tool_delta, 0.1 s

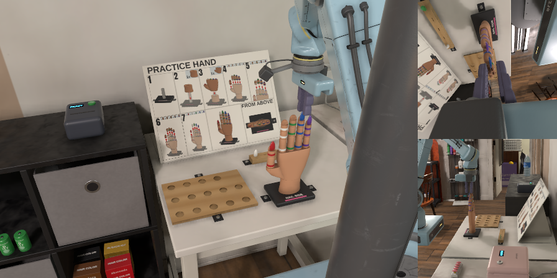R 206 353 726, 0 100 -4, 28 -4 -96, 14. Base. Camera 608, -2 51 86, 100 3 0

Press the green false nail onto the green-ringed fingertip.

R504493480500500500500 B500500500
